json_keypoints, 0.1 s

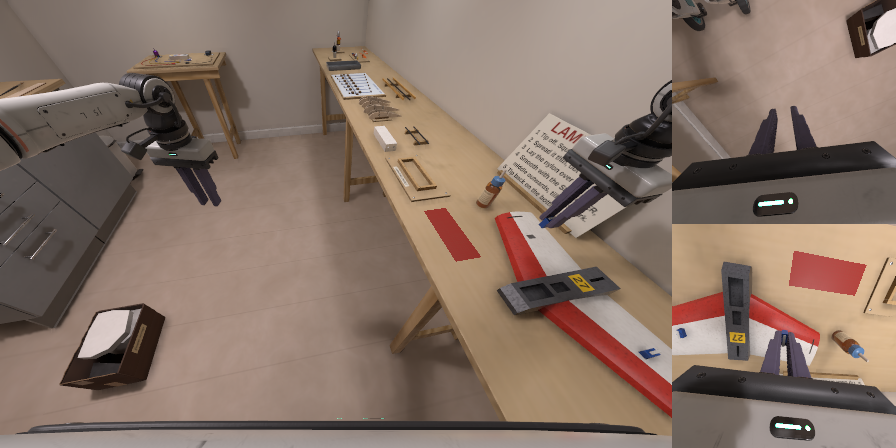R 482 -475 143, 9 -4 -100, 98 18 8, 11. L 593 339 98, 0 0 -100, 12 99 0, 26. Base. Head 0 49. Camera 148 0 505, 66 0 -75, 0 -100 0
{"right": {"points": [471.5, -470.1, 262.9, 467.2, -478.0, 142.2, 497.3, -472.4, 144.7]}, "left": {"points": [592.6, 339.5, 217.8, 596.0, 361.8, 97.8, 590.3, 316.5, 97.9]}, "base": [0.0, 0.0, 0.000], "head": [0.001, 0.849]}

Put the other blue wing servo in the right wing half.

{"right": {"points": [488.9, -497.9, 227.3, 494.1, -506.9, 107.3, 513.7, -503.0, 109.6]}, "left": {"points": [593.0, 339.6, 217.5, 596.3, 361.8, 97.4, 590.6, 316.4, 97.6]}, "base": [-0.3, 0.1, 0.000], "head": [-0.001, 0.848]}
